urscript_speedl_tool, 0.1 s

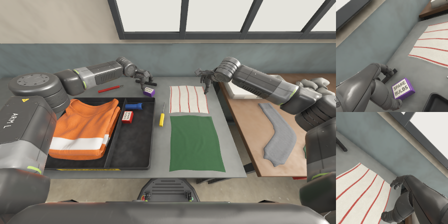R 211 431 508, 0 100 10, 1 -10 100, 73, tips 15 3 124, 24 90 125, 6 91 125, -10 40 66, -22 39 60. L -136 482 582, 2 100 5, -43 6 -90, 70, tips 15 -4 125, 24 -90 126, 6 -89 125, -10 -40 66, -21 -39 60. Base. Head 0 50. Camera 562, 0 80 60, 100 0 0

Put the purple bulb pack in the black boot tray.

speedl(in_tool([0.000, 0.000, 0.000, 0.00, 0.00, 0.00]), a=5) # right
rq_move(60) # right
set_thumb([0.000, 0.000, 0.000]) # right
set_index([0.000, 0.000, 0.000]) # right
set_middle([0.000, 0.000, 0.000]) # right
set_ring([0.000, 0.000, 0.000]) # right
set_little([0.000, 0.000, 0.000]) # right
speedl(in_tool([0.006, -0.002, 0.007, 0.00, 0.00, 0.00]), a=5) # left
rq_move(68) # left
set_thumb([0.000, 0.000, 0.000]) # left
set_index([0.000, 0.000, 0.000]) # left
set_middle([0.000, 0.000, 0.000]) # left
set_ring([0.000, 0.000, 0.000]) # left
set_little([0.000, 0.000, 0.000]) # left
set_base([0.000, 0.000, 0.00])
set_head([0.00, 0.00])
